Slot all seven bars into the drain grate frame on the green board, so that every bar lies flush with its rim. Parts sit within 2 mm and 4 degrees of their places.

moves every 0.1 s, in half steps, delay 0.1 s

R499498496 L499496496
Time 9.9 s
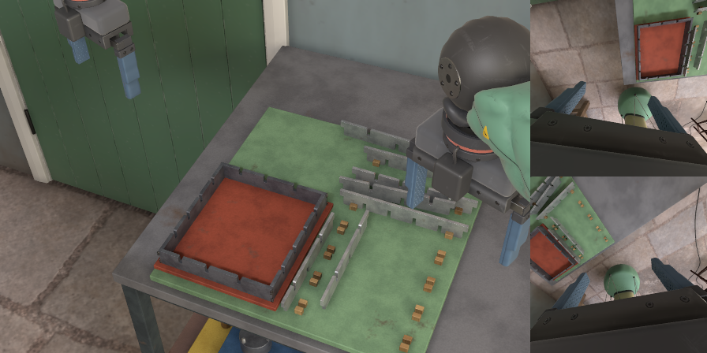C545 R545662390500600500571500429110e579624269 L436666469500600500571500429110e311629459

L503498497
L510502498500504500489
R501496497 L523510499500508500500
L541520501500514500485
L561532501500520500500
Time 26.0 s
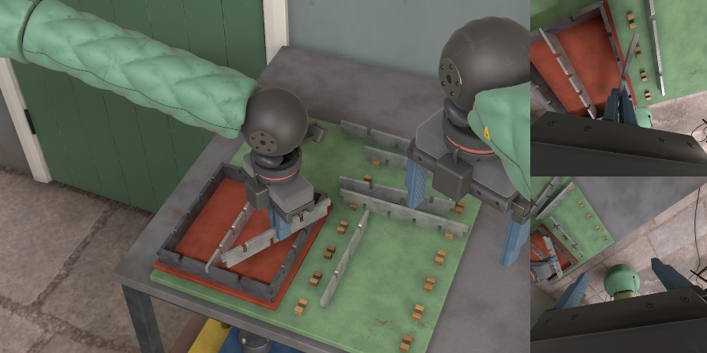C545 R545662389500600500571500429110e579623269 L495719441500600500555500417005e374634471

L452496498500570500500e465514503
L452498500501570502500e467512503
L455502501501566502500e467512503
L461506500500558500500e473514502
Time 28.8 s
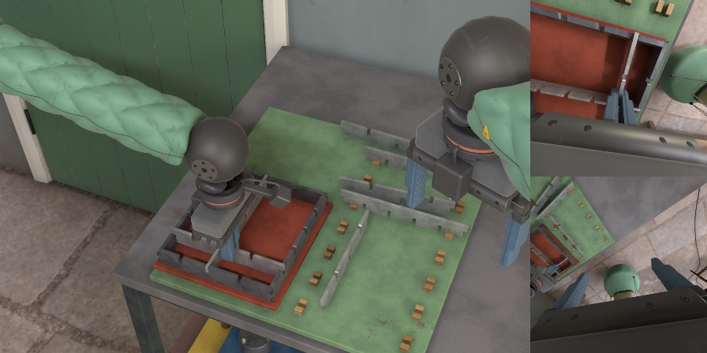C545 R545662390500600500571500429110e579623269 L475732441500600500458500409005e357642472

L501502497
hold
hold
L499498498502500499517
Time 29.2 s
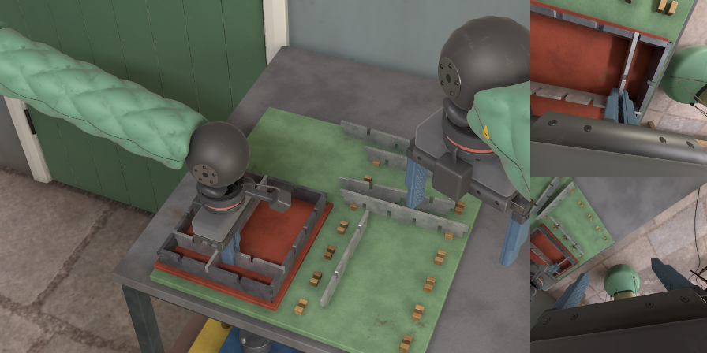C545 R545661389500600500571500429110e579623269 L475733441500600500458500409005e357643472

hold
hold
hold
L499496498
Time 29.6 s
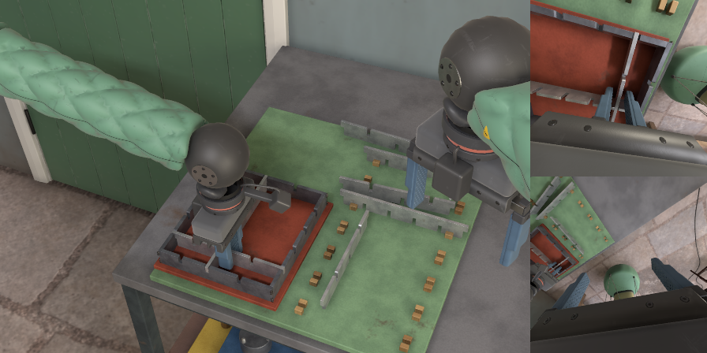C545 R545662389500600500571500429110e579623269 L475733441500600501458501409022e357643472

L499488496
L499476496
L501462497500502500500e510484498
L504454499500504500500
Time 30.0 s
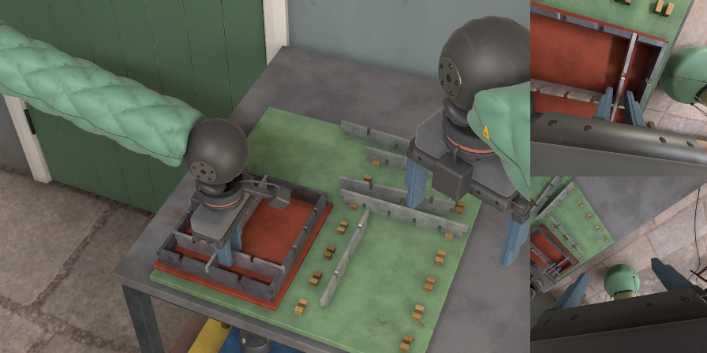C545 R545662390500600500571500429110e579623269 L475730440500600500458501409022e357642472

L512460497500512500500
L520476496501522502500
L535488495501536502500
L547494494500548500500
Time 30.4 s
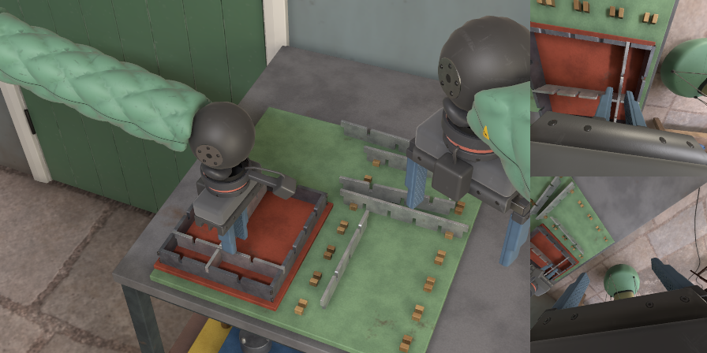C545 R545661389500600500571500429110e579623269 L478724440500600501447500415022e359639472

L558498494500560500500e571504500
L566498493500570500503e577500497
L570496491500574500500e584504494
L570498491500576500500e579512494
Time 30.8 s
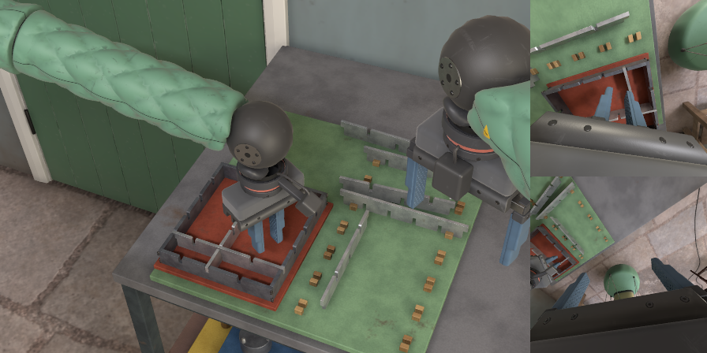C545 R545662390500600500571500429110e579623269 L491724440500600500415500448025e371638472

L572496493500576500500e579510492
L571498493500576500500e580514490
L566498493502572499500e571514489
L562500493501568497500e566516488
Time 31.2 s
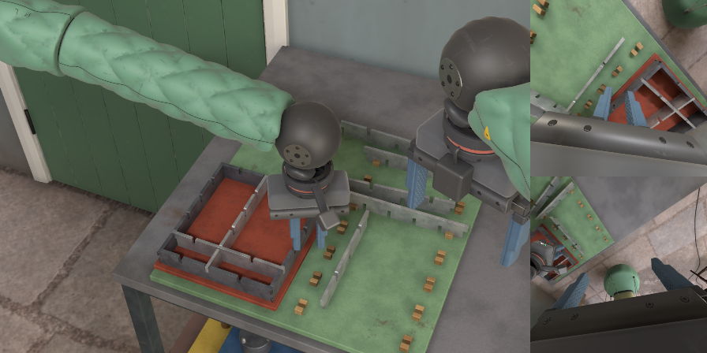C545 R545662389500600500571500429110e579623269 L507724438499600500400499502025e386639470

L550504495499554498500
L538506498500542500500
L523506497500526500500
L514502497502514499500
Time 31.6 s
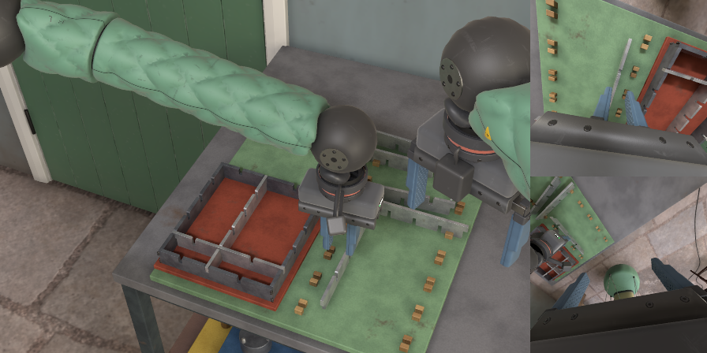C545 R545662389500600500571500429110e579623269 L517725438499600500408499538025e397641468

L504500499501506497500
hold
L498496501500500500500
hold
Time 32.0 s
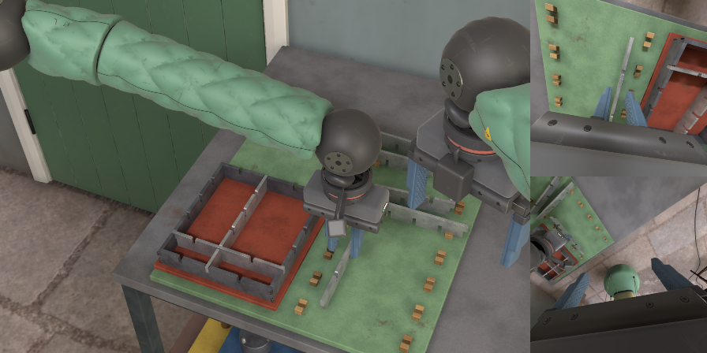C545 R545661389500600500571500429110e579623269 L518726437500600501409500542025e398642468

hold
L497498499
hold
L496498500
hold
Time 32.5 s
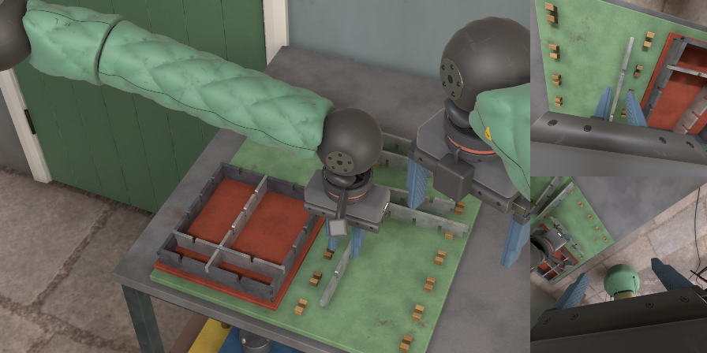C545 R545662389500600500571500429110e579623269 L518726437500600501409499542025e399642468

L496498500
hold
hold
hold
L500504500
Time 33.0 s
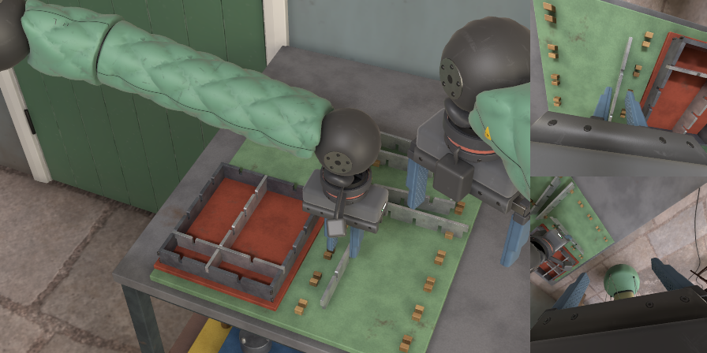C545 R545662389500600500571500429110e579623269 L518726438500600501409499542025e398642468

L500512500
L498520501
L498526501e516520498
L497528499e516520498
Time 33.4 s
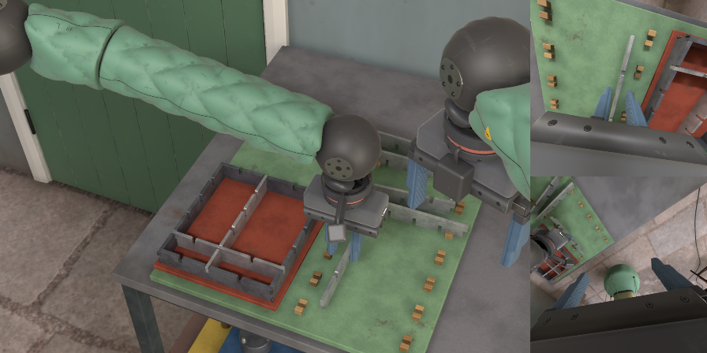C545 R545662389500600500571500429110e579623269 L518730438500600501409499542025e399644468

L499522498e512518497
L497516499
L498506501
hold
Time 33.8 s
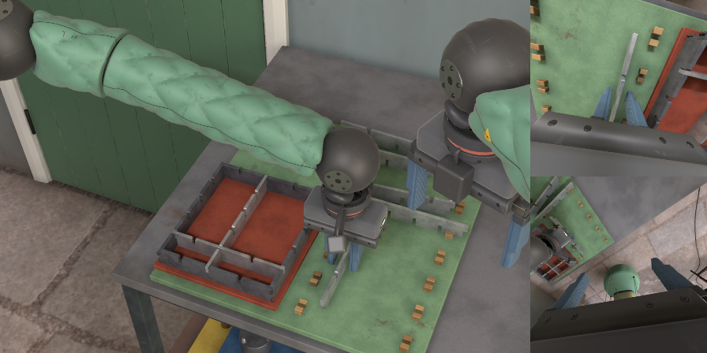C545 R545662389500600500571500429110e579624269 L518735438500600501409499542025e399646468

L497500499499500498475
hold
L497498499500500500500
L499496498
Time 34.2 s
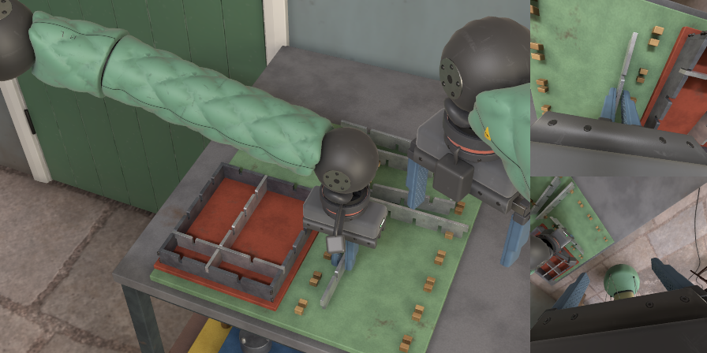C545 R545661389500600500571500429110e579624269 L518735438500600500409500542005e399646468

hold
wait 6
L500494500
hold
hold
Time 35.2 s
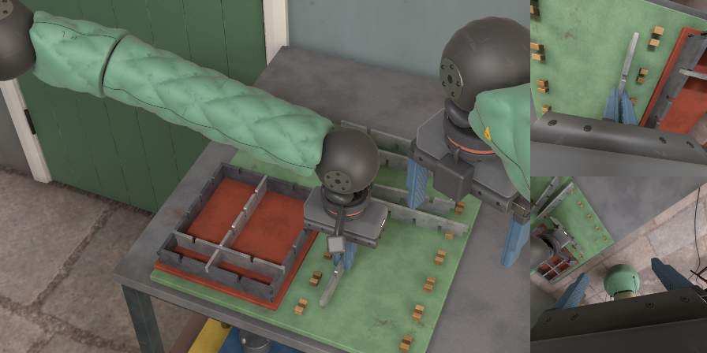C545 R545662389500600500571500429110e579624269 L518735438500600500409500542005e399646468

hold
L499488498
L499474498
L497452499
L497436499
